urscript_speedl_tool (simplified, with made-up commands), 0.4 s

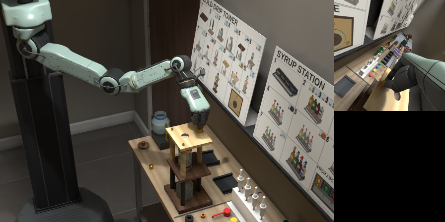R 125 1141 1690, 1 100 -1, 47 -1 -88, 0, tips 19 48 149, 22 62 150, 8 53 81, -13 50 72. Base. Camera 1520, -1 54 84, 100 1 0

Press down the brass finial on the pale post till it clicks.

speedl(in_tool([0.000, -0.017, -0.076, 0.00, 0.00, -0.03]), a=5)
rq_move(218)
set_thumb([-0.002, -0.068, 0.007])
set_index([-0.010, 0.069, 0.007])
set_middle([0.000, 0.000, 0.019])
set_ring([0.000, -0.003, 0.017])
set_base([0.000, 0.000, 0.000])
